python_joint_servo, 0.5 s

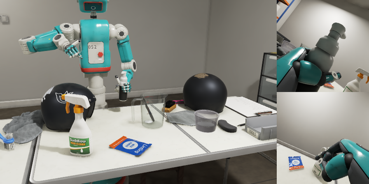R joints 57 65 -56 128 25 -42 91, 395 -107 313, 42 57 -71, 89 -12 44, 0, tips 14 29 53, 12 30 82, 4 29 49, -7 27 43, -15 26 40. L joints -5 19 -32 86 48 49 48, 332 91 153, 75 -63 18, -58 -77 -28, 22, tips 17 -7 83, 16 -49 83, 3 -29 74, -7 -27 72, -18 -29 68. Torso joints 353. Camera 1495 -176 468, -92 28 -28, 29 96 0
right.servo_j([0.993, 1.143, -0.975, 2.242, 0.438, -0.736, 1.586])
right.gripper.move(0.000)
right.move_thumb(0.014, 0.029, 0.053)
right.move_index(0.012, 0.030, 0.082)
right.move_middle(0.004, 0.029, 0.049)
right.move_ring(-0.007, 0.027, 0.043)
right.move_little(-0.015, 0.026, 0.040)
left.servo_j([-0.087, 0.324, -0.551, 1.502, 0.830, 0.849, 0.831])
left.gripper.move(0.022)
left.move_thumb(0.017, -0.007, 0.083)
left.move_index(0.016, -0.049, 0.083)
left.move_middle(0.003, -0.029, 0.074)
left.move_ring(-0.007, -0.027, 0.072)
left.move_little(-0.018, -0.029, 0.068)
torso.move(0.353)

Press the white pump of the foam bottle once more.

right.servo_j([0.995, 1.142, -0.975, 2.242, 0.441, -0.738, 1.586])
right.move_thumb(0.015, 0.029, 0.053)
right.move_index(0.011, 0.031, 0.082)
right.move_ring(-0.006, 0.026, 0.043)
left.servo_j([0.013, 0.072, -0.611, 0.997, 0.711, 1.192, 0.834])
left.gripper.move(0.007)
left.move_thumb(0.012, -0.025, 0.082)
left.move_index(0.016, -0.045, 0.083)
left.move_middle(0.003, -0.020, 0.062)
left.move_ring(-0.006, -0.017, 0.061)
left.move_little(-0.012, -0.020, 0.061)
